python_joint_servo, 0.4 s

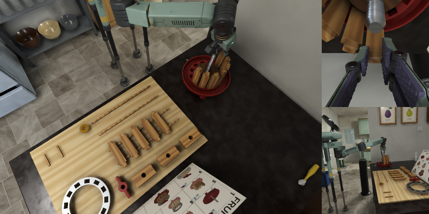R joints 30 104 -84 73 -60 85 130, 813 173 945, -4 40 -91, -100 -9 0, 19. Torso joints 589. Base. Camera 1126 -355 1551, -34 22 -91, 53 85 0
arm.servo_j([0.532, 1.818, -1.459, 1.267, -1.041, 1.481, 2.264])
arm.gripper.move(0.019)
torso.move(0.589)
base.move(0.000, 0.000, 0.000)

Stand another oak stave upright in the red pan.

arm.servo_j([0.538, 1.801, -1.472, 1.284, -1.052, 1.461, 2.263])
arm.gripper.move(0.000)
